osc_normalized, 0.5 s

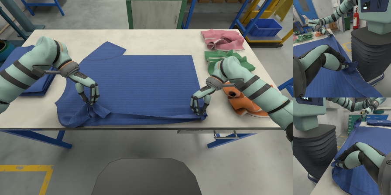R 361 -213 844, -72 0 -70, -1 100 0, 0, tips 13 29 105, 18 42 106, 3 42 105. L 376 208 907, -60 -1 -80, -1 100 -1, 0, tips 14 -32 105, 18 -43 106, 6 -43 105. Base. Head 0 49. Camera 163 0 1302, 51 0 -86, 0 -100 0

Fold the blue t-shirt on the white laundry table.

[0.168, -0.005, -0.017, 0.001, 0.020, 0.001, 1.00, 0.000, 0.000, 0.000, 0.000, 0.000, 0.000, 0.000, 0.000, 0.000, 0.350, -0.003, -0.082, 0.003, -0.036, -0.005, 1.00, 0.000, 0.000, 0.000, 0.000, 0.000, 0.000, 0.000, 0.000, 0.000, 0.000, 0.000, 0.000, 0.000, 0.000]
